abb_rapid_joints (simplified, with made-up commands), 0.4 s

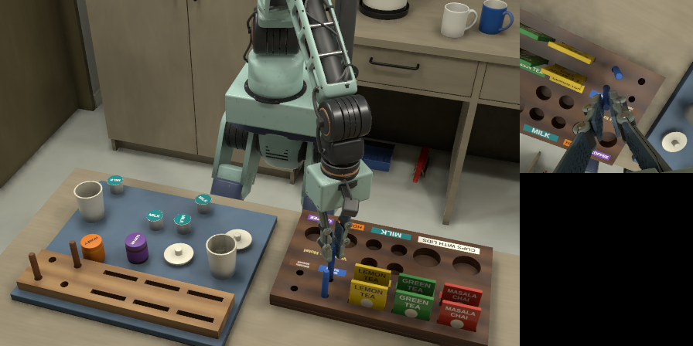R joints -16 34 15 94 -10 53 -4, 496 240 113, 0 1 -100, 63 -77 0, 11. Torso joints 338. Base. Camera 1372 365 965, -76 -23 -61, -29 96 0
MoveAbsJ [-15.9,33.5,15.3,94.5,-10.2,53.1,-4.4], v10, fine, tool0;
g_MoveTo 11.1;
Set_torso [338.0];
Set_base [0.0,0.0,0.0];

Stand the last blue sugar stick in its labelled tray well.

MoveAbsJ [-16.0,34.2,15.1,95.1,-10.5,51.8,-4.2], v30, fine, tool0;
g_MoveTo 8.2;
